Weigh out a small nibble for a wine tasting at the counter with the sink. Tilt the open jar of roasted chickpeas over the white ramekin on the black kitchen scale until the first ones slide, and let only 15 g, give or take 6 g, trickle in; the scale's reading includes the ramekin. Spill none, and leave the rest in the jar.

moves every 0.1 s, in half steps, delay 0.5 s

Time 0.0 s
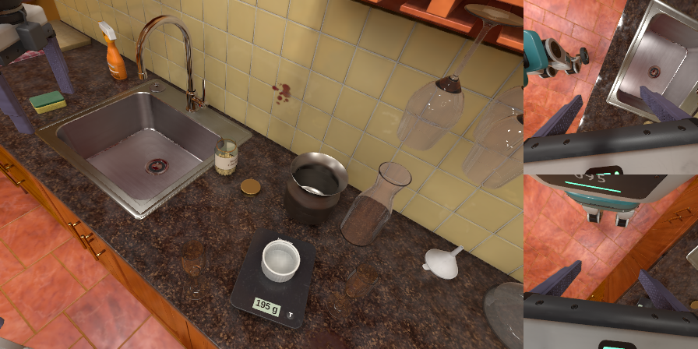C547 R435596256500600500510500600128e423541183 L406598372500600500510500600128e427534300

hold
L504502502503504500500
L510504505506508500500
L522508512510516499500
L535514520517526498500
L548520529526536498500
L559526535531544498500
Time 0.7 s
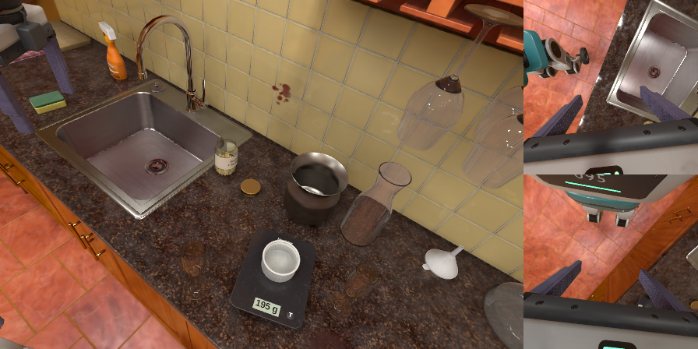C547 R435596256500600500510500600128e423541183 L406598373500600502512498599128e427535300

L565532538534550499500e495508459
L568534538536552497500
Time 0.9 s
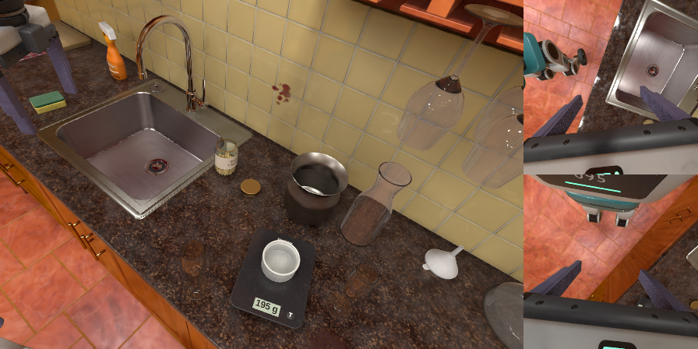C547 R435596256501600500510500600128e423541183 L408599374500600505516495599128e428535298

L568536538536552497500
L568538538536552497500
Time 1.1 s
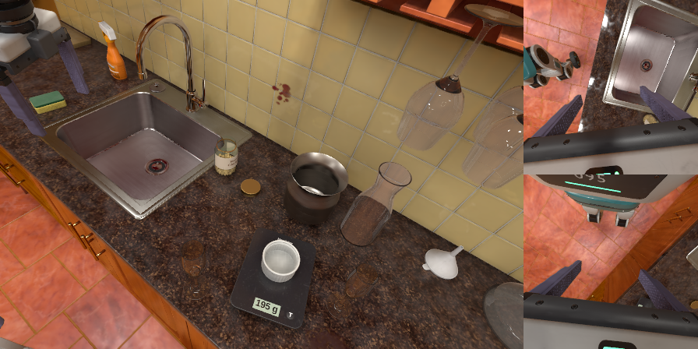C547 R435596256501600500510500600128e423541183 L413601377502599514530486595128e428536294

L569540537534552496500
L568540535534552496500
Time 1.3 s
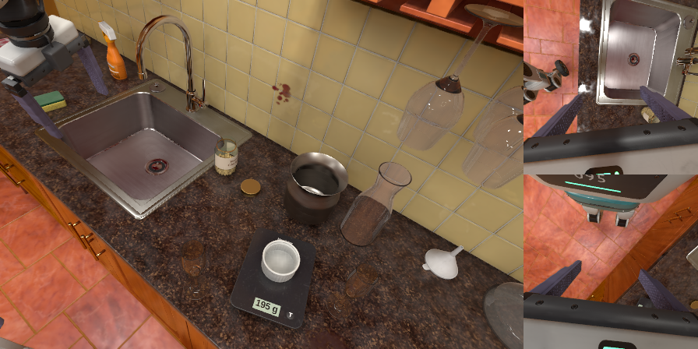C547 R435596256500600500510500600128e423541183 L423606382508596528551472581128e428538290

L564538531534550496500
L557536526531544496500
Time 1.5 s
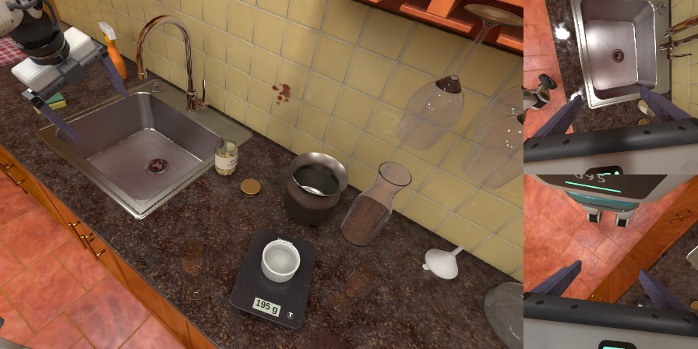C547 R435596256501600500510500600128e423541183 L428609385513592536562464569128e427538287

L551536523528542498500e506492551
L553536522528544498500e542524548
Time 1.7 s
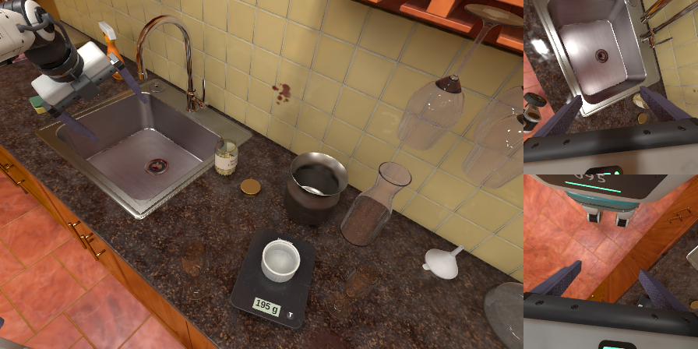C547 R435596256500600500510500600128e423541183 L436613390522587544574455550128e426537287

L556538522530546497500e564546549
L554538523533548497500e573564555
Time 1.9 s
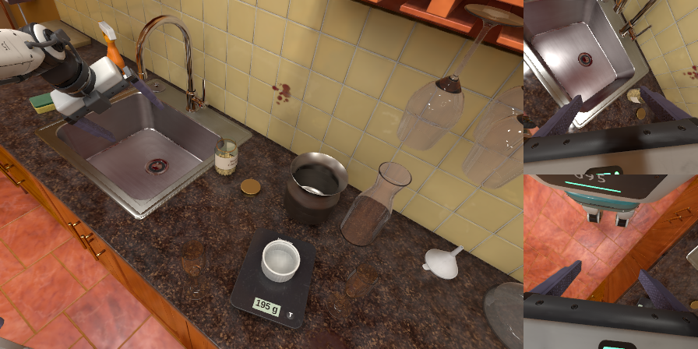C547 R435596256501600500510500600128e423541183 L443618393532580550581449529128e423533291

L556538522536550497500e571574562
L554540521537552496500e562578573
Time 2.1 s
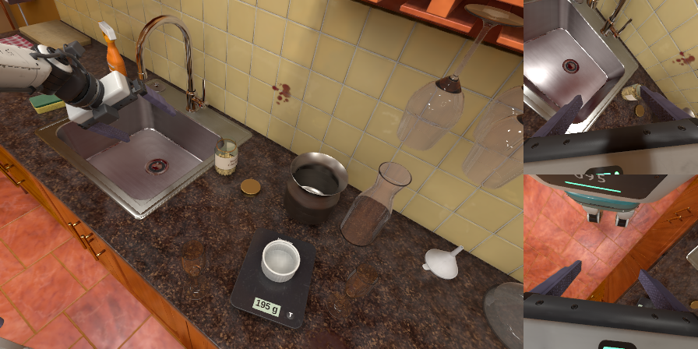C547 R435596256501600500510500600128e423541183 L450623396543573553584447505128e423532296

L552538518537552496500e549578580
L549538515537552496500e535578582
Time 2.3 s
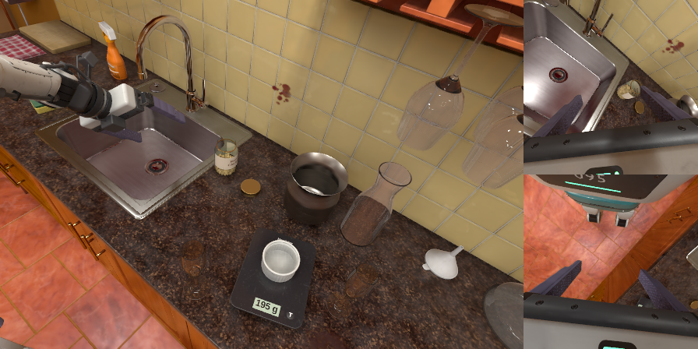C547 R435596256501600500510500600128e423541183 L456627399553567552583447484128e430537302

L546536509536554497500
L542536505536552497500
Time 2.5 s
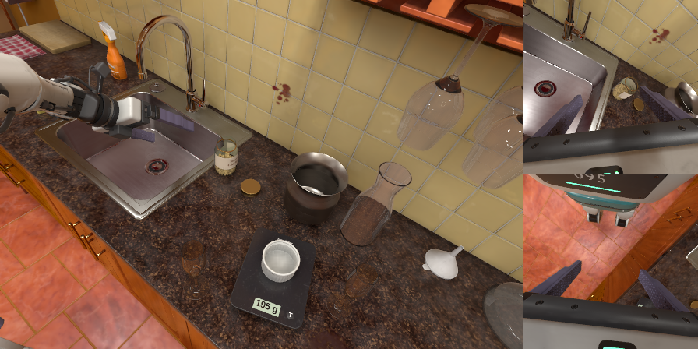C547 R435596256501600500510500600128e423541183 L463632401563560549577450461128e438545308

L538534503536552497500
L534532501534552499500
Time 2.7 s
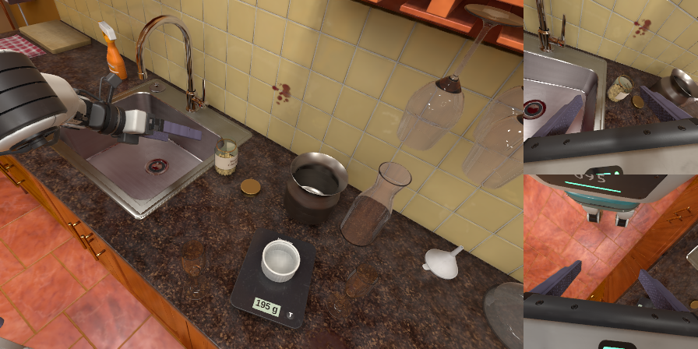C547 R435596256501600500510500600128e423541183 L468636403573552544567456440128e444554317

L530530497534550499500e490556560
L523524495530544497500e479524560
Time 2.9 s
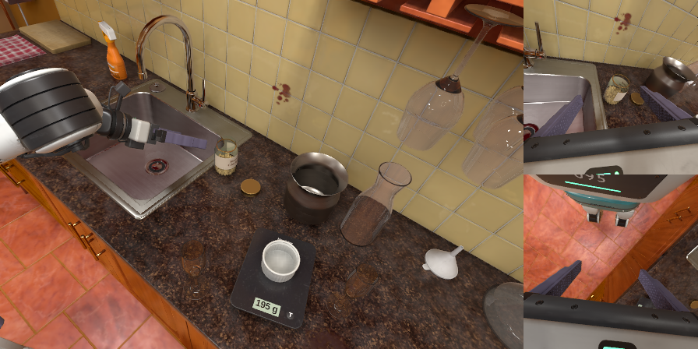C547 R435596256501600500510500600128e423541183 L472639404580547537556462426128e446562326

L516516496526536498500e480516549
L510510496518526499500e489514526
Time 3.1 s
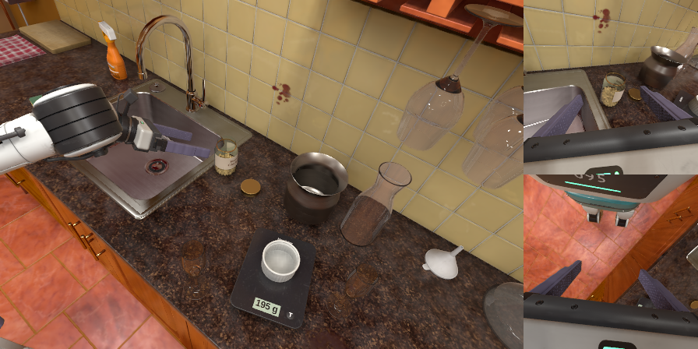C547 R435596256501600500510500600128e423541183 L476643404587542526539473412128e448571333

L506506497510516499500
L503502497503508500500
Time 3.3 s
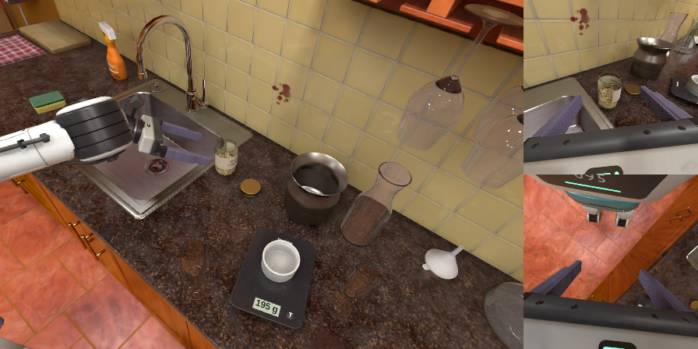C547 R435596256501600500510500600128e423541183 L480647404591539514521485403128e447578339

hold
hold
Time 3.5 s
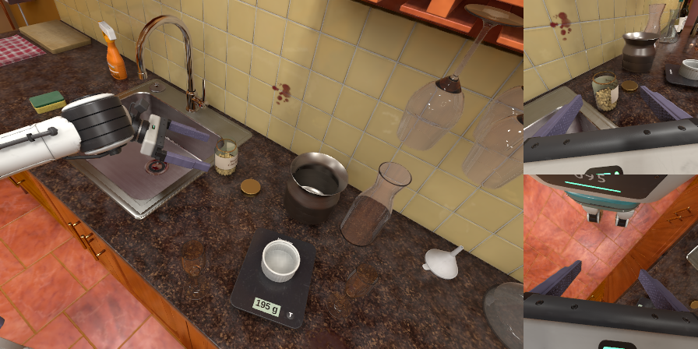C547 R435596256501600500510500600128e423541183 L482648404593537504506495400128e445580345

L504506504
L511514512
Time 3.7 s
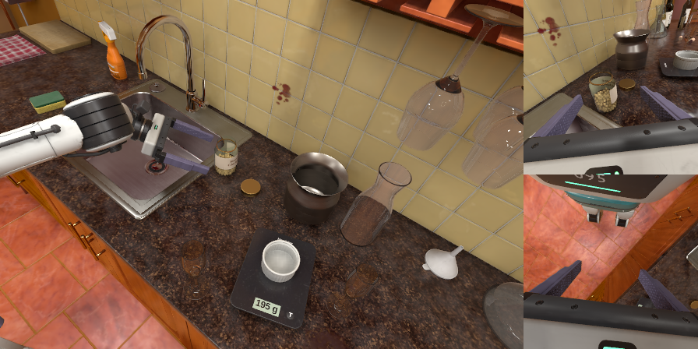C547 R435596256501600500510500600128e423541183 L482649404593537499500499400128e444581347

L520526519
L534532523
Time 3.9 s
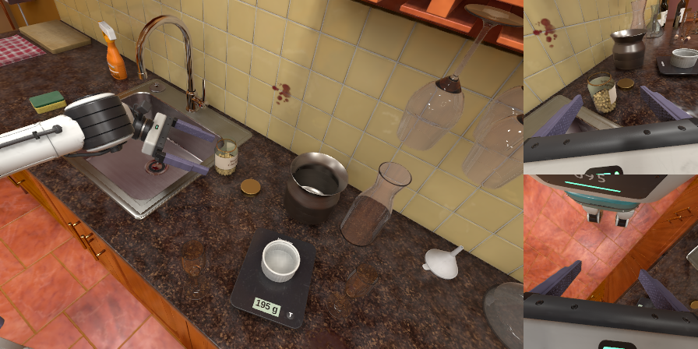C547 R435596256500600500510500600128e423541183 L482649403593537498498500400128e444582347

L547536519
L556534511
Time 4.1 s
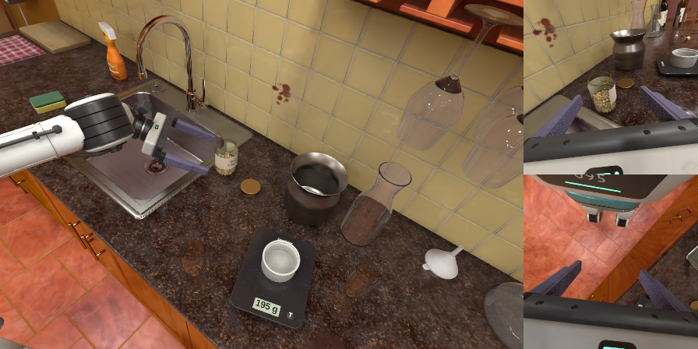C547 R435596256500600500510500600128e423541183 L483650404593537499499500400128e444582347

L558528504
L552522501
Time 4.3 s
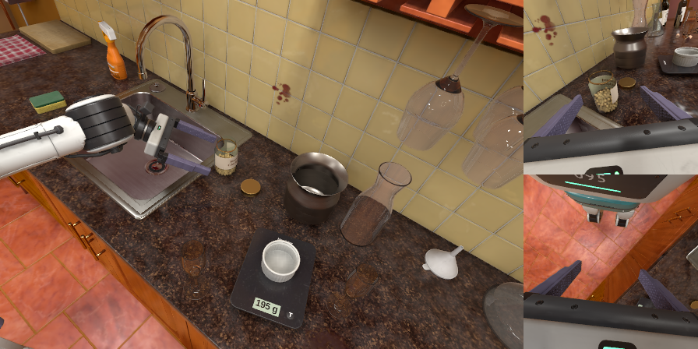C547 R435596256501600500510500600128e423541183 L486653407593537498499500400128e443584349

L538516500
L524510500
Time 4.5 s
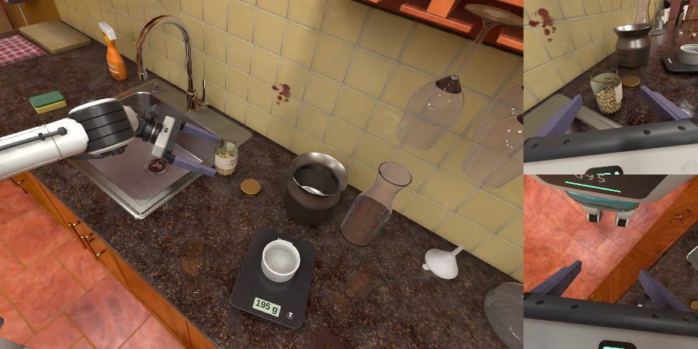C547 R435596256501600500510500600128e423541183 L490656408593537498498499400128e443587350

L513504499
hold
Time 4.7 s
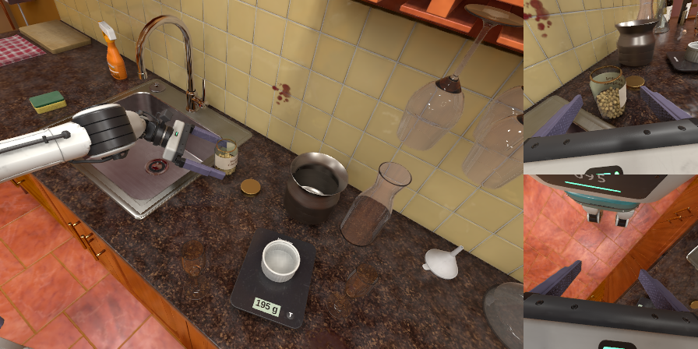C547 R435596256501600500510500600128e423541183 L497660409593537498498499400128e443590350

hold
hold
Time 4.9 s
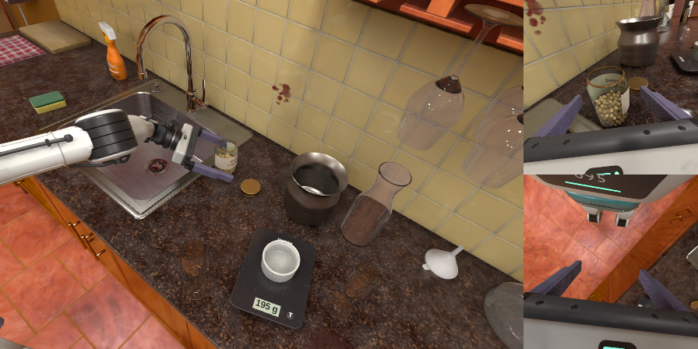C547 R435596256501600500510500600128e423541183 L502662409593537498499499400128e443592350

L499500499500500500496
hold
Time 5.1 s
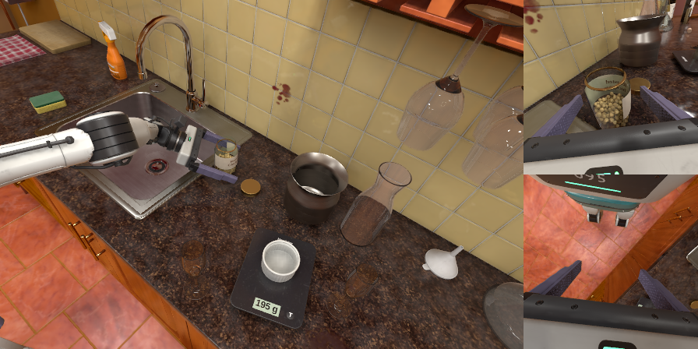C547 R435596256501600500510500600128e423541183 L503662409593537499499499400128e443592349

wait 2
L500500500500500500496
hold
